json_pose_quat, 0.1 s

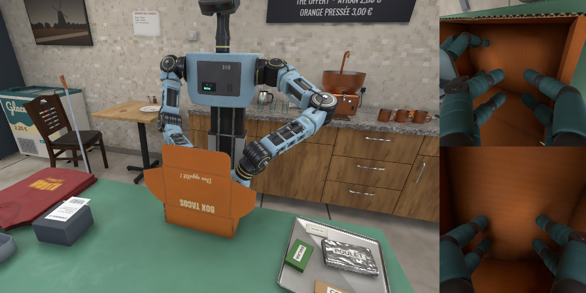R 467 -3 797, 0 0 -100, 99 11 0, 59, tips 18 -39 131, 19 37 130, -19 35 130, -19 -38 131. L 472 119 868, -1 -47 -89, 2 89 -47, 23, tips 19 21 130, 19 -18 130, -19 -18 130, -19 20 130. Base. Camera 1094 264 1364, -88 -23 -41, -26 97 2
{"right": {"position": [0.467, -0.003, 0.797], "rotation": [0.001, -0.665, -0.747, 0.001], "gripper": 0.059, "thumb": [0.018, -0.039, 0.131], "index": [0.019, 0.037, 0.130], "middle": [-0.019, 0.035, 0.130], "ring": [-0.019, -0.038, 0.131]}, "left": {"position": [0.472, 0.119, 0.868], "rotation": [0.004, -0.009, -0.971, 0.240], "gripper": 0.023, "thumb": [0.019, 0.021, 0.130], "index": [0.019, -0.018, 0.130], "middle": [-0.019, -0.018, 0.130], "ring": [-0.019, 0.020, 0.130]}, "base": [0.000, 0.000, 0.000]}

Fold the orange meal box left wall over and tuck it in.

{"right": {"position": [0.479, 0.010, 0.792], "rotation": [-0.001, -0.658, -0.753, 0.001], "thumb": [0.019, -0.038, 0.131], "index": [0.019, 0.037, 0.131], "middle": [-0.019, 0.037, 0.131]}, "left": {"position": [0.482, 0.135, 0.865], "rotation": [-0.001, -0.002, -0.970, 0.244], "gripper": 0.000, "thumb": [0.019, 0.008, 0.126], "index": [0.019, 0.000, 0.123], "middle": [-0.019, 0.000, 0.123], "ring": [-0.019, 0.001, 0.123]}}
